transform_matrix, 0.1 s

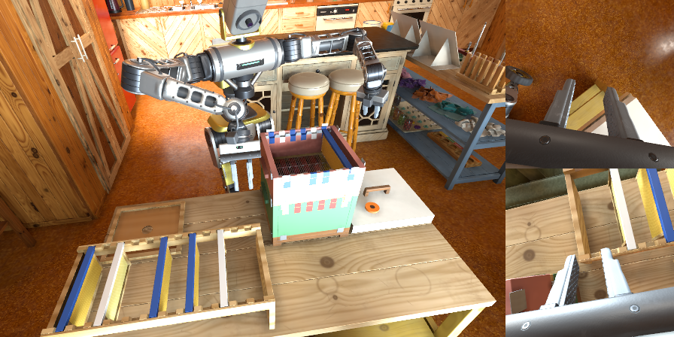R 553 -254 299, 52 -19 -84, -33 -94 0, 29. L 349 444 246, -12 33 -94, 94 35 1, 36. Base. Camera 1100 -482 821, -71 34 -62, 46 89 -4
right matrix: 0.790 -0.332 0.516 0.553 -0.275 -0.943 -0.185 -0.254 0.548 0.004 -0.836 0.299; gripper: 0.029
left matrix: -0.331 0.936 -0.117 0.349 0.876 0.351 0.329 0.444 0.349 0.007 -0.937 0.246; gripper: 0.036
base: 0.000 0.000 0.000

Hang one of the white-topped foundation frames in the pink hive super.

right matrix: 0.788 -0.333 0.518 0.570 -0.275 -0.943 -0.186 -0.289 0.551 0.004 -0.835 0.261
left matrix: -0.331 0.936 -0.117 0.350 0.876 0.351 0.330 0.444 0.350 0.007 -0.937 0.246
